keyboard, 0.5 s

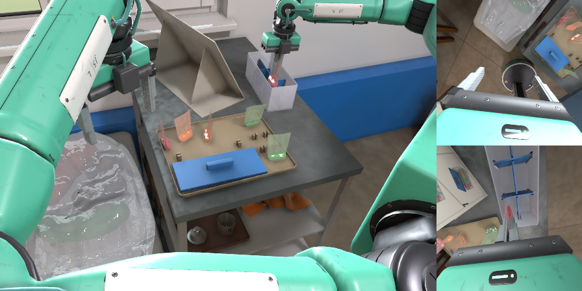R 216 584 1010, -3 100 -1, 96 3 26, 2. L -145 371 455, 0 100 0, 66 0 75, 110. Base. Camera 1530, 3 68 73, 100 -5 0

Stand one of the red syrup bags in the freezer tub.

R> a1 f75 k1 j3 z3
